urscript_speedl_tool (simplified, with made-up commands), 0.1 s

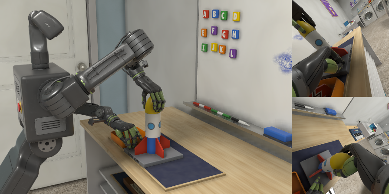R 25 413 1411, 0 100 0, 86 0 -51, 58, tips 15 11 125, 21 84 125, 4 85 125, -13 79 122, -28 80 109. L -78 603 1436, 37 86 -34, -62 51 60, 0, tips 14 -47 122, 22 -52 126, 3 -50 125, -12 -47 122, -28 -90 109. Base. Camera 643, 0 25 97, 100 1 0

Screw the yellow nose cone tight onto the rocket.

right: speedl(in_tool([0.002, 0.004, 0.002, -0.07, 0.05, 1.26]), a=5)
right: rq_move(139)
right: set_thumb([0.006, 0.018, -0.001])
right: set_index([0.001, -0.021, 0.001])
right: set_middle([0.001, -0.027, 0.002])
right: set_ring([0.000, -0.028, 0.000])
right: set_little([-0.001, -0.022, 0.000])
left: speedl(in_tool([0.000, 0.000, 0.000, 0.00, 0.00, 0.00]), a=5)
left: rq_move(253)
left: set_thumb([0.000, 0.000, 0.000])
left: set_index([0.000, 0.000, 0.000])
left: set_middle([0.000, 0.000, 0.000])
left: set_ring([0.000, 0.000, 0.000])
left: set_little([0.000, 0.000, 0.000])
set_base([0.000, 0.000, 0.00])
